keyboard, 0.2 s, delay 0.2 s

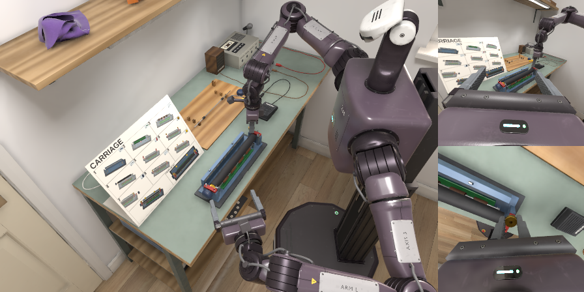R 88 937 935, 0 100 -1, 7 1 100, 24. L -1 764 475, -24 9 97, 97 -1 25, 110. Base. Camera 1032, -4 75 67, 100 5 0

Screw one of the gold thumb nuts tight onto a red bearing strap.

R> a1 e23 x24
